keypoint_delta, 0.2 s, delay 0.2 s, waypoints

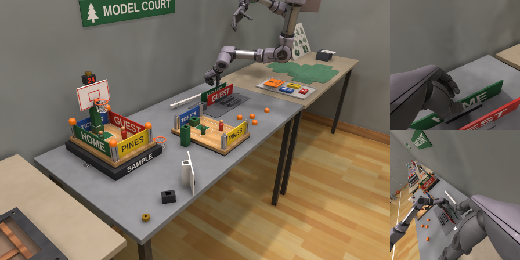R 318 344 2059, 33 48 -81, -90 43 -11, 96, tips 15 -12 123, 26 105 124, 5 106 125, -16 106 122, -40 102 103. L 128 656 1757, 19 95 24, 77 0 -63, 19, tips 14 -30 125, 22 -64 125, 5 -63 125, -11 -40 66, -27 -38 60. Base. Camera 753, 0 49 87, 100 -1 0

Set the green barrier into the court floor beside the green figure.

R500499499501502502500501501t500500500i500500500r500500500 L499516502495500501502500495t501497500i500502500m500501501r500500500l500500499 B500500500
